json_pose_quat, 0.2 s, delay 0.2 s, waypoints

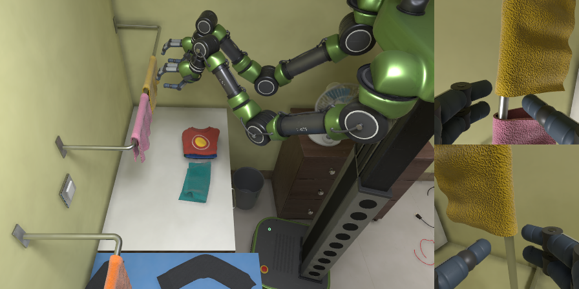R 795 -217 1367, 88 8 -46, 45 11 88, 30, tips 0 -24 145, 12 23 147, -12 23 147. L 751 -41 1367, 88 9 -46, -45 -11 -88, 29, tips 0 24 146, 12 -22 147, -12 -23 146. Base. Camera 352 875 2075, 12 -67 -73, -97 -23 5
{"right": {"position": [0.795, -0.217, 1.367], "rotation": [0.361, 0.553, 0.652, 0.371], "gripper": 0.030, "thumb": [0.000, -0.024, 0.145], "index": [0.012, 0.023, 0.147], "middle": [-0.012, 0.023, 0.147]}, "left": {"position": [0.751, -0.041, 1.367], "rotation": [0.371, -0.653, 0.553, -0.361], "gripper": 0.029, "thumb": [0.000, 0.024, 0.146], "index": [0.012, -0.022, 0.147], "middle": [-0.012, -0.023, 0.146]}, "base": [0.000, 0.000, 0.000]}

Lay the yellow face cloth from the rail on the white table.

{"right": {"position": [0.802, -0.216, 1.367], "rotation": [0.353, 0.557, 0.659, 0.361], "thumb": [0.000, -0.025, 0.146], "index": [0.012, 0.024, 0.147], "middle": [-0.012, 0.024, 0.147]}, "left": {"position": [0.756, -0.040, 1.366], "rotation": [0.362, -0.659, 0.557, -0.353], "gripper": 0.030, "thumb": [0.000, 0.025, 0.146], "index": [0.012, -0.024, 0.147], "middle": [-0.012, -0.022, 0.146]}}
